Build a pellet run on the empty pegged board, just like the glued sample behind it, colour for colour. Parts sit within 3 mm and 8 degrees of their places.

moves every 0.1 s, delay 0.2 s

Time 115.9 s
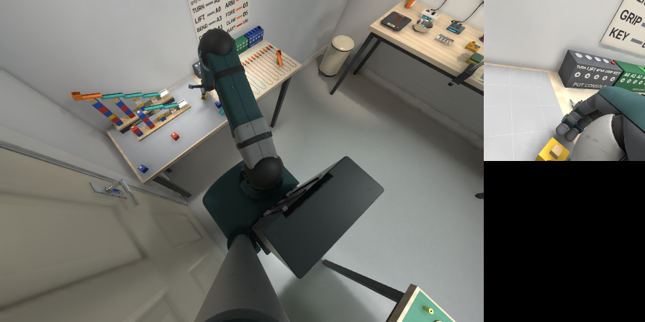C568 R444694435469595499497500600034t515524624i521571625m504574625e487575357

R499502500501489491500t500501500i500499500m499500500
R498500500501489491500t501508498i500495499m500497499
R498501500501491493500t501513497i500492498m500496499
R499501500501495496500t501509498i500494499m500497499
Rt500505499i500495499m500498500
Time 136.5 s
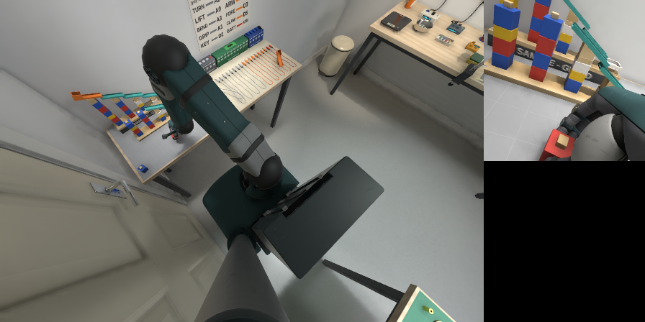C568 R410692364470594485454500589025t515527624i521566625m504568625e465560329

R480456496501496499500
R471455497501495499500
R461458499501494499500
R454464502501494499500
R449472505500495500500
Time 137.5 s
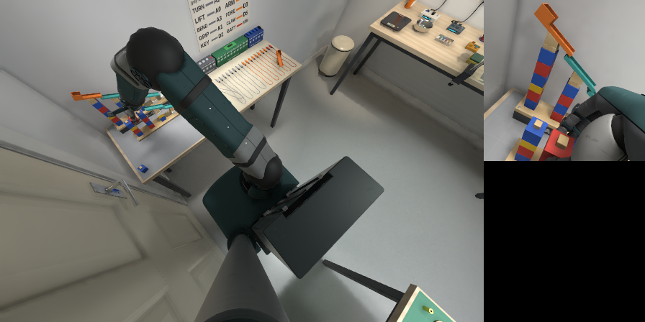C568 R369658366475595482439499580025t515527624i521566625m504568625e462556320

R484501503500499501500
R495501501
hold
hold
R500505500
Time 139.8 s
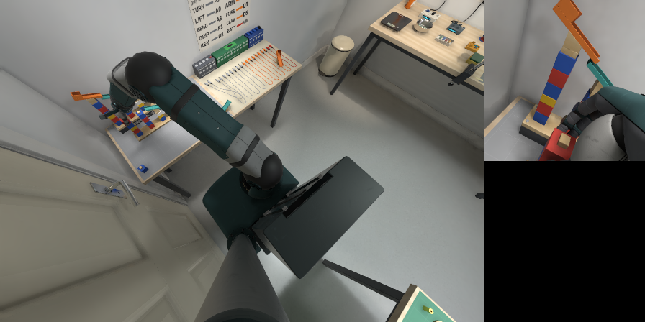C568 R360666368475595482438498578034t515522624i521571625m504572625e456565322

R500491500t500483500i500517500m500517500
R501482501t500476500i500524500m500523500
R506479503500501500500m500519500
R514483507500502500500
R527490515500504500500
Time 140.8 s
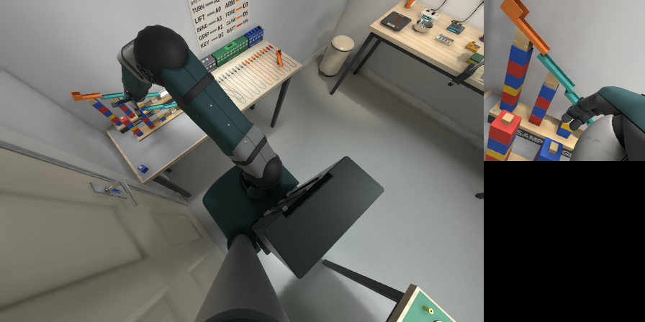C568 R383659380475596486446498584084t515497624i521596625m504596626e468553324

R556510524503504496500
R556511522503504495500
R556512521502503494500
R556513520502503494500
R556513519503503494500
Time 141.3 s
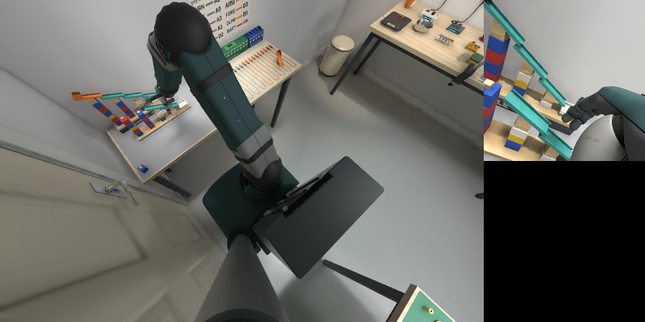C568 R413664392481598493452497588084t515497624i521596625m504596626e479548329

R557513518503503493500
R558514518502503493500
R558514517502503494500
R558514516502504494500
R558515516501505494500
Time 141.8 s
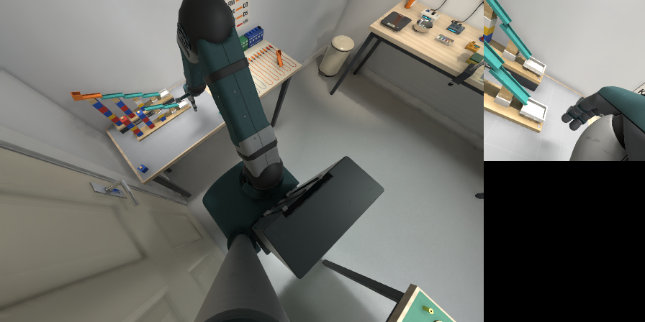C568 R440671400491600498457498590084t515497624i521596625m504596626e487547334

R558515516500507495500
R557514515501508496500
R548511512501507498500
R535508509500506499500
R520504505
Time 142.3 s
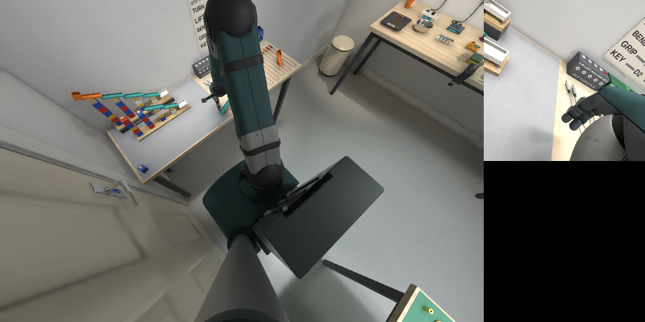C568 R470679408499600500467500595084t515497624i521596625m504596626e497549341

R508501502500501499500
hold
hold
hold
hold
R489503507503498501500
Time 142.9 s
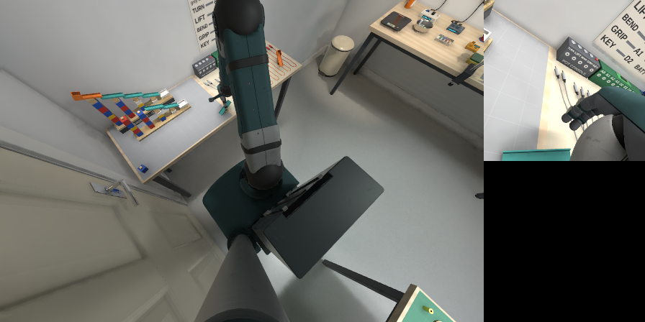C568 R477680410500600500471500596084t515497624i521596625m504596626e501550343

R477508514505497502500
R469514519509495503500
R467518519512495504500
R476522512509496504500
R488524504505498502500
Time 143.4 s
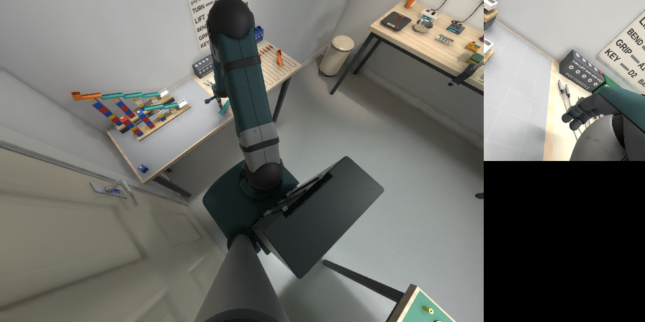C568 R465686418496599512466487593084t515497624i521596625m504596626e495558349

R498519499
R504512496501501501500
R507506492
R510501488500501500500
R512499488500501500500
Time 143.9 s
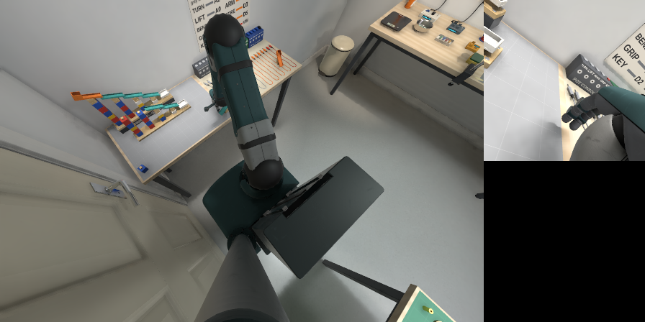C568 R464694417494598516465482592084t515497624i521596625m504596626e492565354

R514499490500502500500
R515499492500502500500
R516499494500503500500
R517499497500503500500
R517499500500503500500
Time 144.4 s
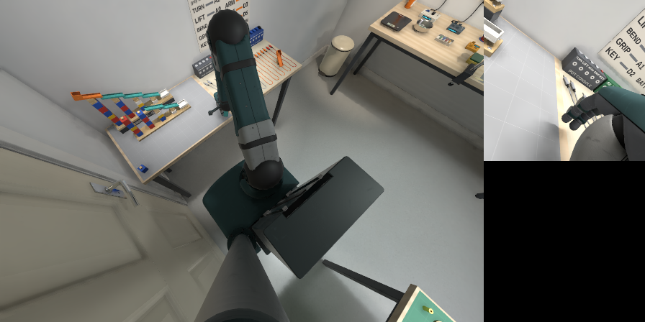C568 R472694412494598517469482593084t515497624i521596625m504596626e496563353

R517499503500504500500
R517499505500504500500
R516499507500504500500
R515499509500503500500
R513499512499503499500
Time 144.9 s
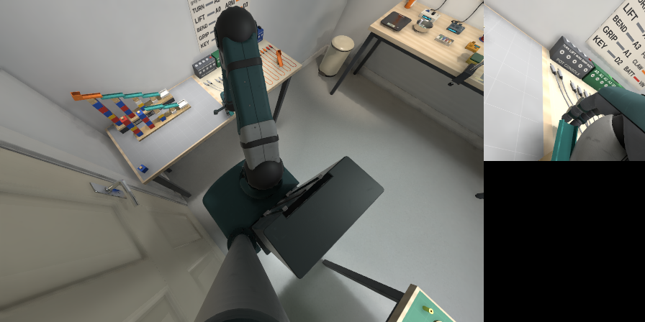C568 R480693414495598517476482595084t515497624i521596625m504596626e500562354

R512498513499503500500
R509497513500502500500
R506497511500501500500
R504491506501501500500
R503484500499502501500t500507500i500494500m500495500
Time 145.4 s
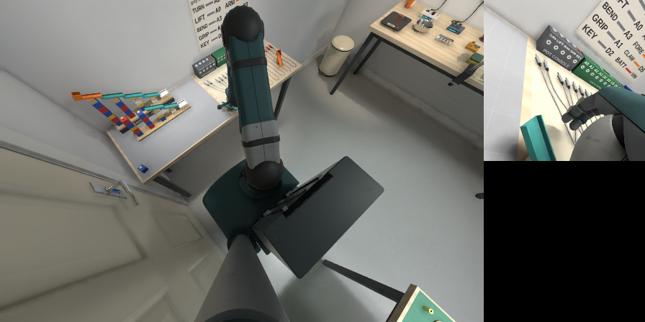C568 R486692420496599517480483596084t515497624i521596625m504596626e503562355

R501478494494506505500t500513500i500488500m500489500
R498475491489511509500t500513500i500488500m500489500
R495481486487512510500t500512500i500488500m500488500
R494488483489511508500t500501500i500499500m500499500
R496494489494506505500t500508500i500495500m500497499
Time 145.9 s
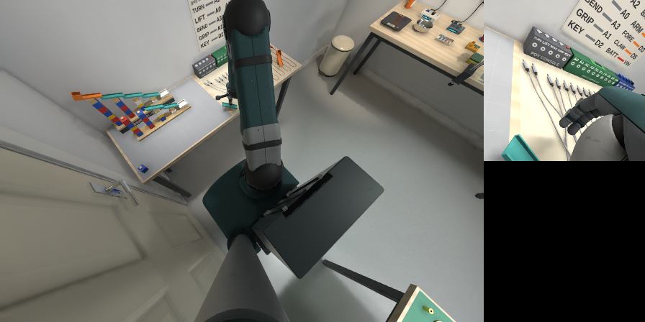C568 R485682416487599505495494600059t515510624i521583625m504584626e505553347

R499498496498502502500t500503500i500496500m500495500
Rm500495500
Rt500499500i500499500m500499500
R500502501500500500500t500507499i500495499m500499499
R501512501500504503500t500504500i500495500m500495500
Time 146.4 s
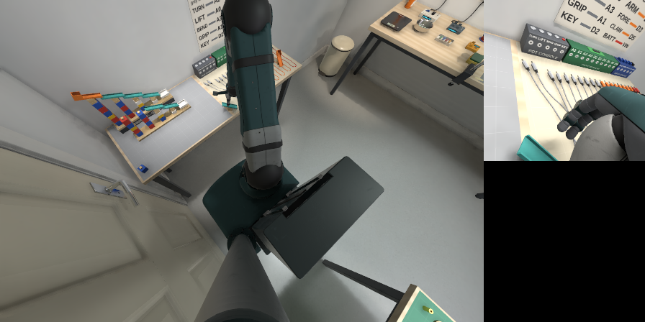C568 R484680413483598500501500600048t515515624i521578625m504579626e505551345

R502522502500508506500t500504500i500495500m500495500
R502527502500506505500t500503500m500496500
R502526500500503502500t500501500m499500500
R501520500t500508499i500495499m500498499
R500514500t500503500i500496500m500495500
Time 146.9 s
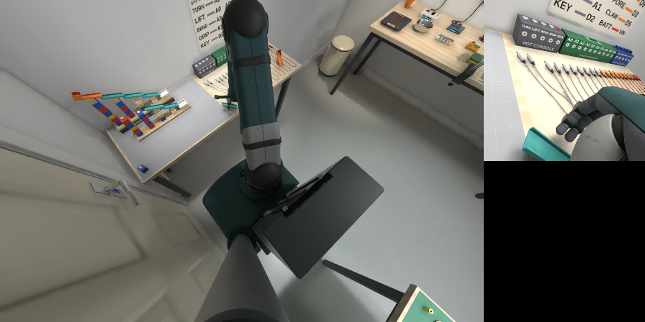C568 R484690413477597502509500600038t515520624i521573625m504575625e504556350

R500508500t500503500
hold
Rt500504500i500497500m500499500
Rt501511498i500493498m500498499
Rt500503500i500495500m500495500
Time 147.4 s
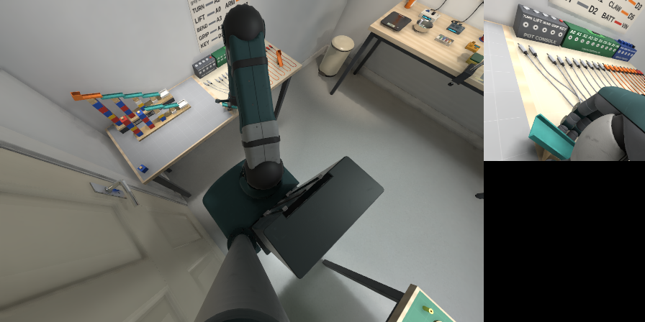C568 R484695414477597502509500600029t515525624i521568625m504570625e504562354

Rt500497500i500499500m500496500
Rt500501500m500501500
Rt501511497i500495498m500500499
Rt501520495i500491497m500498499
Ri500490497m500495498
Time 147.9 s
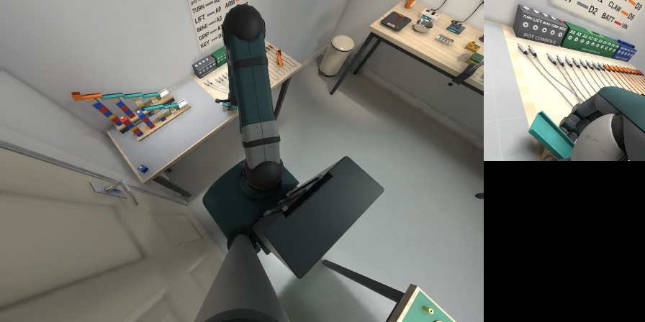C568 R484695414477597502509500600025t516526624i521565625m504568625e504562354

Ri499489497m500494498
Ri499488497m500493498
hold
hold
R499491499
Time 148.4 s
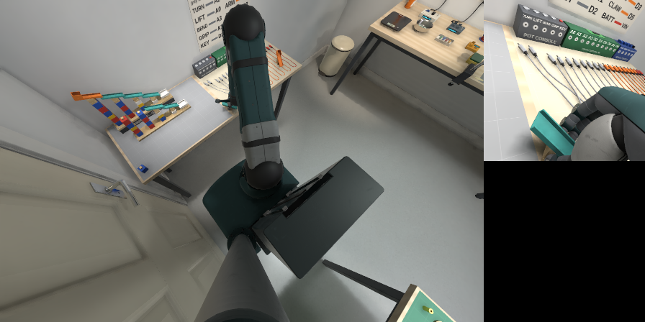C568 R484695414477597502509500600022t515530624i521565625m504568625e504562354

R496481499500499500500
R485473496500497500500
R472469493500494500500
R460468490500491500500
R452469488500490501500
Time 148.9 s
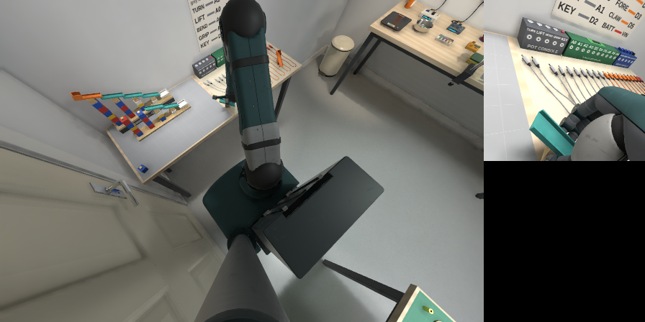C568 R478684412476597501504500600022t515530624i521565625m504568625e502554347

R447472487500490501500
R445474487500489501500
R444476487500489501500
R443477486500489501500
R442480485500490501500
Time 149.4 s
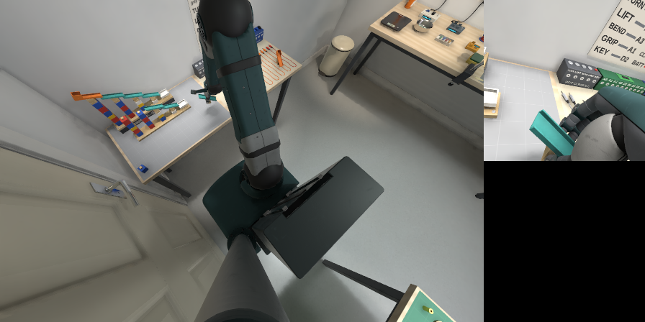C568 R451669405476597497485499599022t515530624i521565625m504568625e493546335

R442482485500490501500
R442483484500490501500
R441485483500490501500
R441487482500490501500
R441489481500491501500
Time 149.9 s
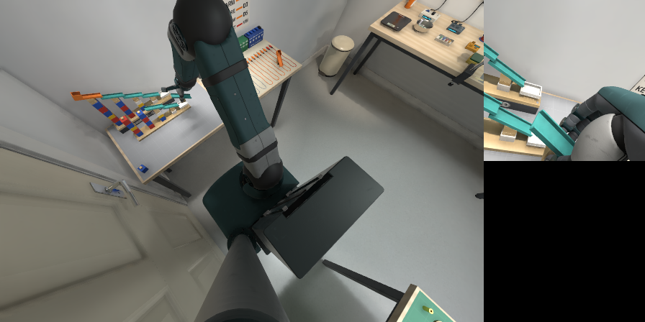C568 R420659397476597492466500594022t515530624i521565625m504568625e484546329

R441491480499491501500
R442493479500491501500
R443496478500491501500
R445497478500491501500
R454499481500493501500
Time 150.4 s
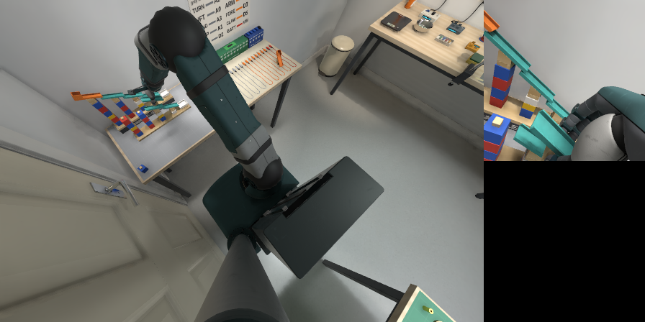C568 R389655387477596487449500586022t515530624i521565625m504568625e472551326

R467501485500495501500
R483501491
hold
R499499499
hold
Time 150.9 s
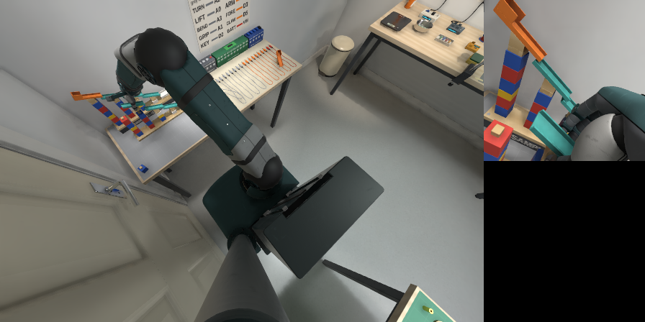C568 R374655381478596485443500582022t515530624i521565625m504568625e465556324

R500501500
R499505500
R499509500500499500500
R499510499
R500510499
